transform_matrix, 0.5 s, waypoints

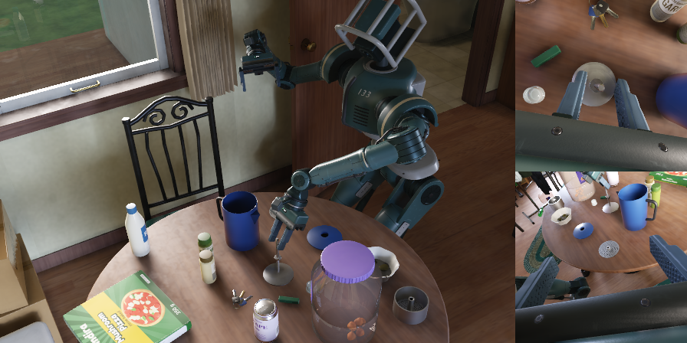R 381 -201 347, 20 88 -42, 97 -25 -6, 110. L 541 345 136, 47 12 -87, 23 -97 -1, 34. Base. Camera 956 1509 1317, -24 -76 -60, -94 34 -5
right matrix: 0.163 0.965 0.203 0.381 0.393 -0.253 0.884 -0.201 0.905 -0.065 -0.421 0.347; gripper: 0.110
left matrix: 0.851 0.230 0.471 0.541 0.195 -0.973 0.121 0.345 0.487 -0.011 -0.873 0.136; gripper: 0.034
base: 0.000 0.000 0.000

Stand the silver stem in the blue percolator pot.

left matrix: 0.852 0.229 0.471 0.541 0.195 -0.973 0.121 0.345 0.486 -0.011 -0.874 0.136; gripper: 0.001
